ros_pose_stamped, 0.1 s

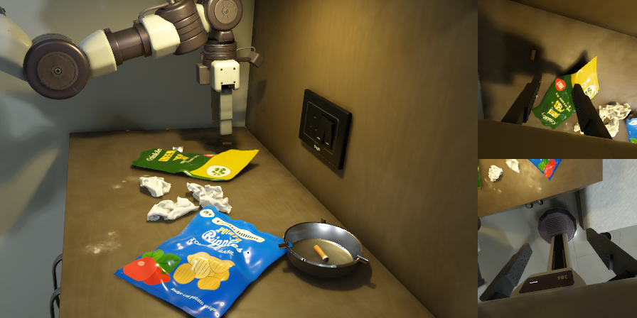R 298 -81 323, 0 0 -100, 0 -100 0, 104. L 683 264 65, 8 0 -100, -3 -100 0, 56. Camera 430 -558 353, 31 87 -38, 95 -31 7
right_pose: {position: {x: 0.2981, y: -0.0813, z: 0.3226}, orientation: {x: -1.000, y: 0.000, z: 0.000, w: 0.001}}
right_gripper: {position: 0.1040}
left_pose: {position: {x: 0.6825, y: 0.2641, z: 0.0655}, orientation: {x: 0.999, y: -0.015, z: 0.040, w: 0.002}}
left_gripper: {position: 0.0556}

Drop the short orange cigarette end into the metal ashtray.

right_pose: {position: {x: 0.2984, y: -0.0809, z: 0.3226}, orientation: {x: -1.000, y: 0.000, z: 0.000, w: 0.001}}
left_pose: {position: {x: 0.7051, y: 0.3045, z: 0.0552}, orientation: {x: 0.997, y: -0.028, z: 0.074, w: 0.002}}
left_gripper: {position: 0.0216}
